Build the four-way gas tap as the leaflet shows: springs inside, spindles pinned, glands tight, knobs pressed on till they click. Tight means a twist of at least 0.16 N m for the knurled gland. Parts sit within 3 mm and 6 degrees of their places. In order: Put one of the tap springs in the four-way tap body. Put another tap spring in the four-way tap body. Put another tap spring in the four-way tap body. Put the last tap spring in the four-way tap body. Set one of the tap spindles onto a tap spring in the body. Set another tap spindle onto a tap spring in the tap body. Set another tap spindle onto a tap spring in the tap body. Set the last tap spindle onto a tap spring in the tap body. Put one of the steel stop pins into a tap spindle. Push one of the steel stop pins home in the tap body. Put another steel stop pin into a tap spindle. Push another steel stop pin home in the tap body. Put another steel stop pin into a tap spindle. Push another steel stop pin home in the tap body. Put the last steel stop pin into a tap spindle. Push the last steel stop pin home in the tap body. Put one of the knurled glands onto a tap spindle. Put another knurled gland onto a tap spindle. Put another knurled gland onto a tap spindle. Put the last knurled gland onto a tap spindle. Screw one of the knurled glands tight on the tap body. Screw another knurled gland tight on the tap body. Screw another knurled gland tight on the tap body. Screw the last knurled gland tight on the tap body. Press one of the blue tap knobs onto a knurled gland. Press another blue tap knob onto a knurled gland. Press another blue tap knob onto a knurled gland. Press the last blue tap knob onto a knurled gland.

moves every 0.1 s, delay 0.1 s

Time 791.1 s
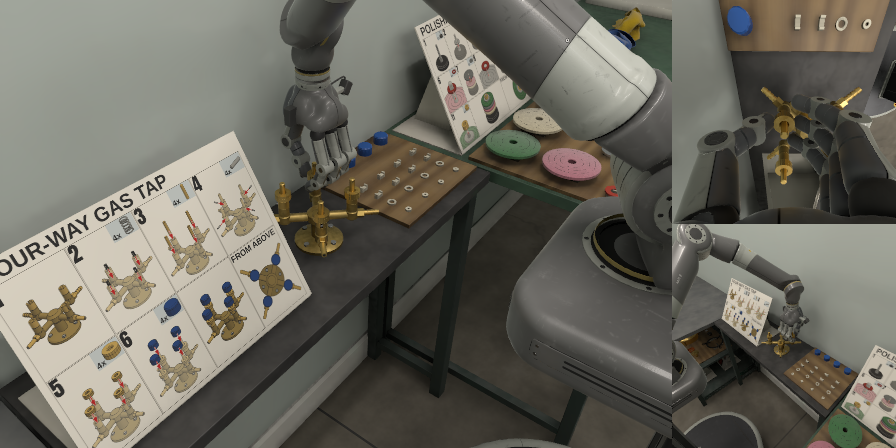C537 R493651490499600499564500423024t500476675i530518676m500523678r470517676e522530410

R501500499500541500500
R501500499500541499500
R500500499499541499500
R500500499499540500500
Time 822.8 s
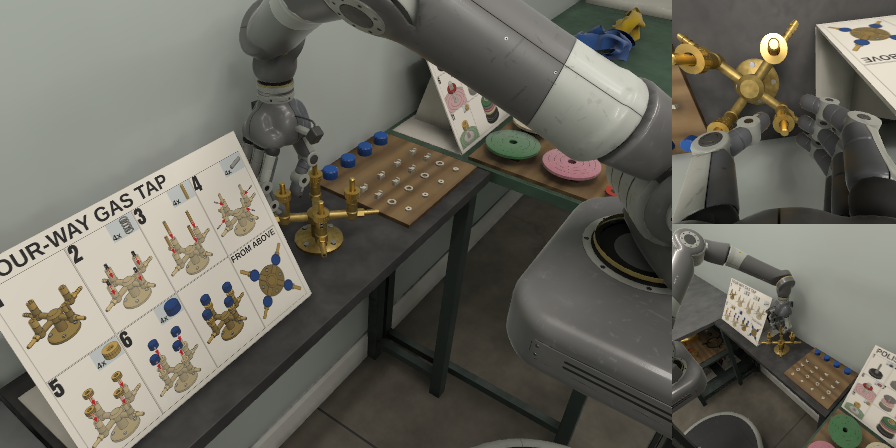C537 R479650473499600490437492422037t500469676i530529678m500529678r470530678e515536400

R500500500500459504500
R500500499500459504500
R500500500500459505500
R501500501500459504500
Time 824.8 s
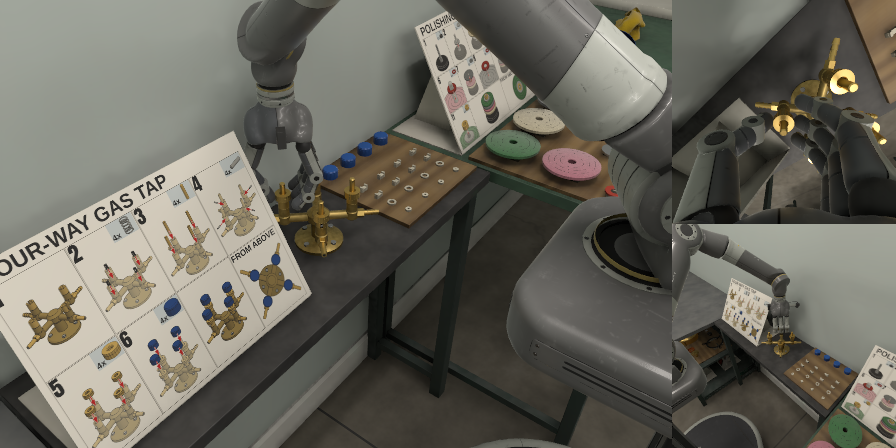C537 R480650473501600499599499517026t500474676i530523677m500524678r470523678e523526403

Rt500509497i500496499m500494499r500497499
hold
Rr500497500
Rr500498500
Rm500493498
Ri500499500
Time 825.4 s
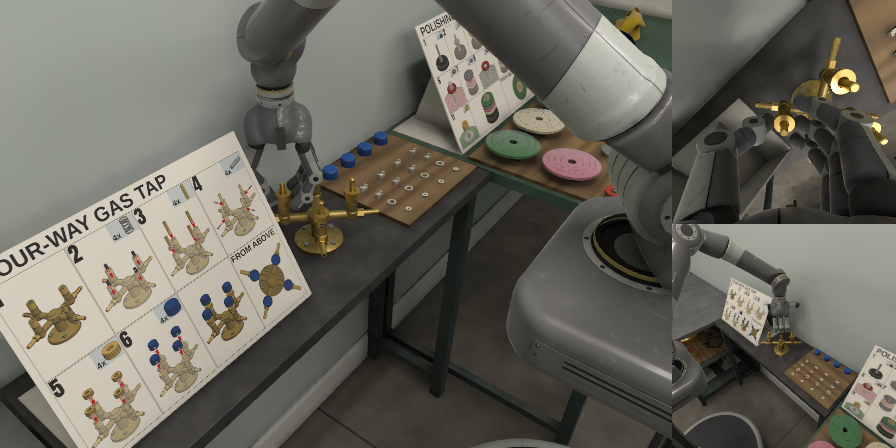C537 R480650473501600499599499517024t500476675i530519676m500523678r470519677e523526403

Rt500508498
R501499500500507500500
R501500500500515500500
R501500500500525500500r500499500
R501500500500534500500t500508497i500499500
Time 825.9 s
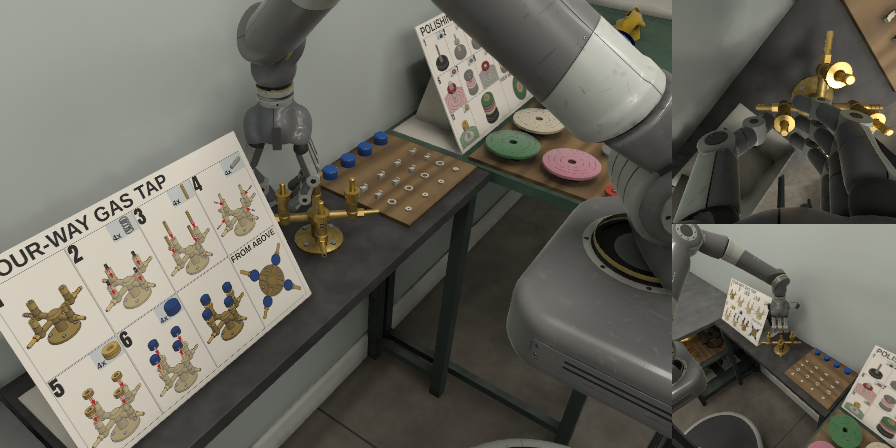C537 R480650473501600499600499495024t500476675i530519676m500523678r470519677e522527402

R501500500500538500500m500492498
R501499500500538500500
R501500500500538500500
R501500499500538500500
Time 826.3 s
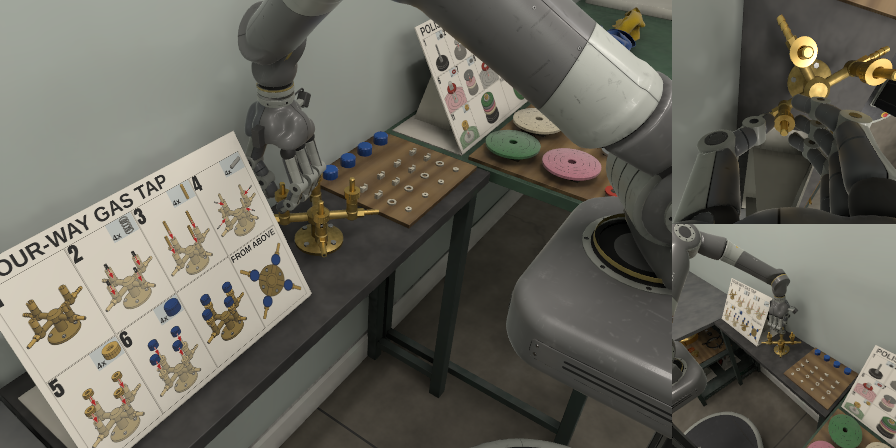C537 R480650473500600499580499440024t500476675i530518676m500523678r470518677e520529399

R501500499500538500500
R500500499500538500500
R500500499500537499500
R500500500500538500500
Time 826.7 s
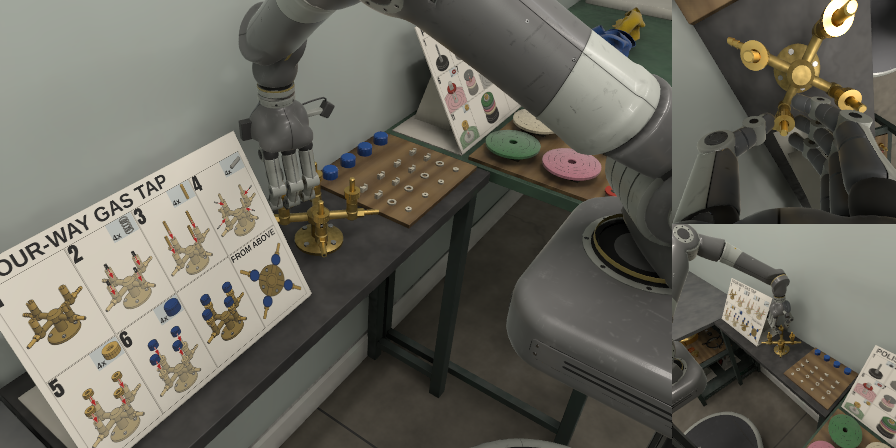C537 R480650473500600499533499405024t500476675i530518676m500523678r470518677e518532396

R500500499500538500500
R500500499500538500500t500508498
R499500499500538500500
R499499499500537500500
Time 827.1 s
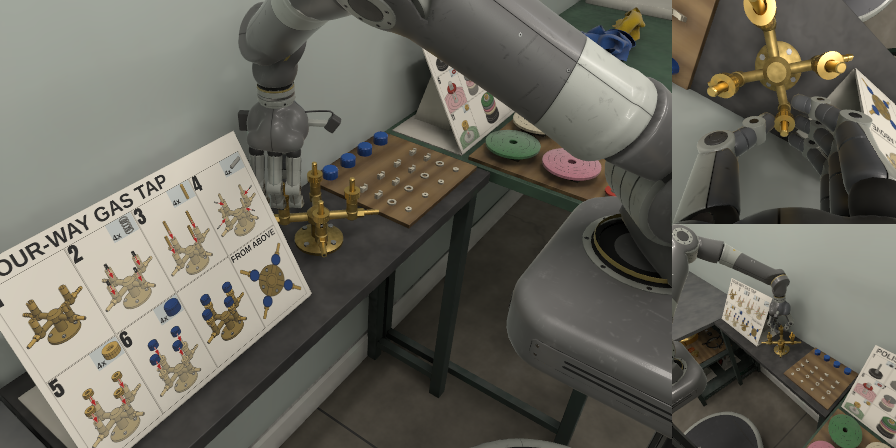C537 R480650473499600499474499404024t500476675i530518676m500523678r470518677e516534393

R499500500500537500500
R499500500500538500500
R499500500500538500500t500509497r500499500
R499500500500538500500
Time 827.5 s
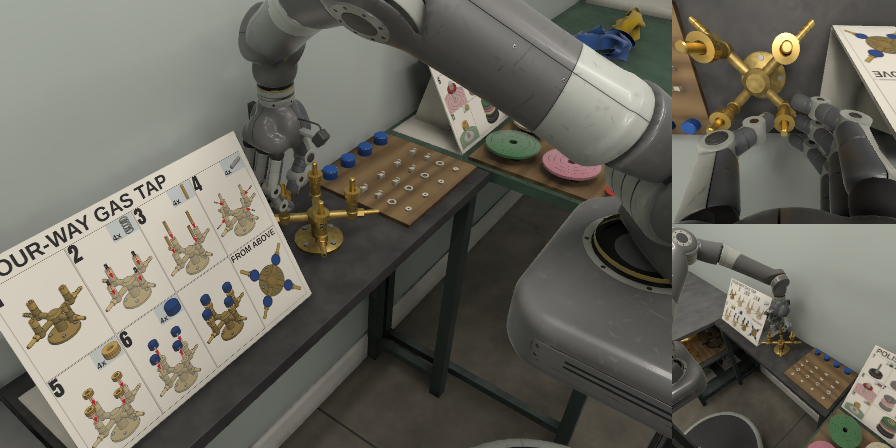C537 R480650473499600500425499434024t500476676i530518676m500523678r470518677e514537391

R499500500500538500500
R499500500500538500500
R499500500500538500500
R499500500500537500500
